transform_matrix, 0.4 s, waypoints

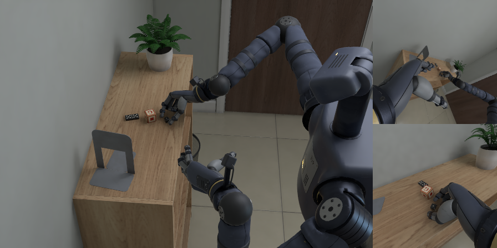R 557 -323 17, 49 48 -73, 70 -71 0, 19, tips 16 23 125, 15 71 126, 7 44 67, -10 41 61, -22 41 54. L 396 88 262, -19 -95 -23, -98 17 11, 96, tips 15 12 123, 21 -106 124, 4 -106 125, -13 -107 122, -28 -104 102. Camera 376 990 1150, 6 -75 -66, -100 -9 0
right matrix: 0.519 0.703 0.486 0.557 0.514 -0.711 0.480 -0.323 0.683 0.001 -0.730 0.017; gripper: 0.019; thumb: 0.016 0.023 0.125; index: 0.015 0.071 0.126; middle: 0.007 0.044 0.067; ring: -0.010 0.041 0.061; little: -0.022 0.041 0.054
left matrix: 0.067 -0.979 -0.191 0.396 -0.247 0.170 -0.954 0.088 0.967 0.111 -0.230 0.262; gripper: 0.096; thumb: 0.015 0.012 0.123; index: 0.021 -0.106 0.124; middle: 0.004 -0.106 0.125; ring: -0.013 -0.107 0.122; little: -0.028 -0.104 0.102

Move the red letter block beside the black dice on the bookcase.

right matrix: 0.554 0.546 0.628 0.558 0.366 -0.837 0.406 -0.340 0.748 0.005 -0.664 0.064; gripper: 0.033; thumb: 0.015 0.013 0.124; index: 0.015 0.080 0.125; middle: 0.006 0.044 0.073; ring: -0.010 0.039 0.065; little: -0.021 0.039 0.058
left matrix: 0.066 -0.979 -0.191 0.396 -0.247 0.170 -0.954 0.088 0.967 0.110 -0.230 0.262
